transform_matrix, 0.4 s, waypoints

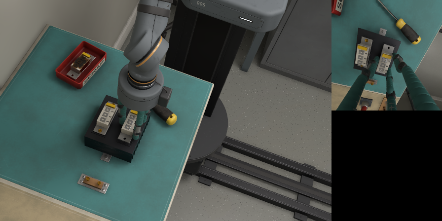R 526 -69 926, -1 -1 -100, -87 50 0, 47. Base. Camera 1113 77 1915, -55 -7 -83, -33 93 14
matrix: -0.499 -0.866 -0.009 0.526 -0.866 0.499 -0.006 -0.069 0.010 0.005 -1.000 0.926; gripper: 0.047
base: 0.000 0.000 0.000

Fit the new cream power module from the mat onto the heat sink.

matrix: -0.491 -0.871 0.027 0.527 -0.869 0.492 0.061 -0.067 -0.066 0.007 -0.998 0.924; gripper: 0.039
